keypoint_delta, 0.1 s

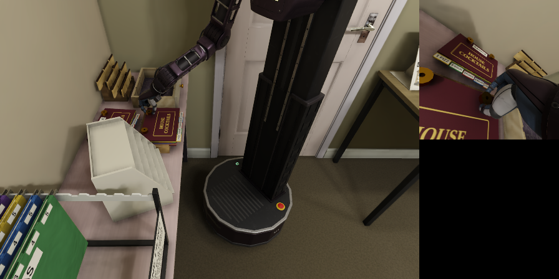R -237 650 816, 0 100 0, -95 0 31, 14, tips 12 20 104, 14 57 105, 5 37 60, -8 34 54, -18 33 49. Base. Camera 1466, 2 70 71, 100 -3 0

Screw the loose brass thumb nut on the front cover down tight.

R501499501504501520494501480t500500500i500499500m500500500l500500500 B500500500
